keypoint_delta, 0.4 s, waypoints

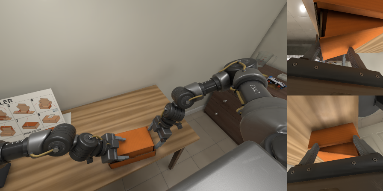R 52 611 309, -40 91 -11, 29 1 -96, 96. L -95 587 241, 58 76 28, -27 -14 95, 75. Base. Head -25 44. Camera 693, 0 69 72, 100 0 0

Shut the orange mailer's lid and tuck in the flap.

R498508500502502500502502500 L497508521508526457506486464 B500500500
